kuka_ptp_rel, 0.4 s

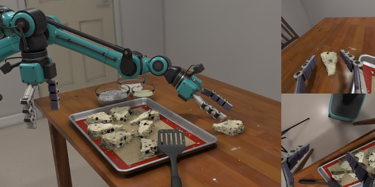R joints -1 16 116 0 90 1, 525 -171 149, 0 0 -100, 0 100 0, 116. L joints 0 71 111 14 34 164, 984 138 65, 83 -14 -54, -16 -99 0, 81. Torso joints 15. Camera 1023 -973 528, -26 91 -34, 97 25 -5

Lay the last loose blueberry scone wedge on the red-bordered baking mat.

L: PTP_REL {A1 -0.09, A2 3.55, A3 -0.07, A4 -0.14, A5 0.04, A6 0.17}
L: GRIP(97.5)
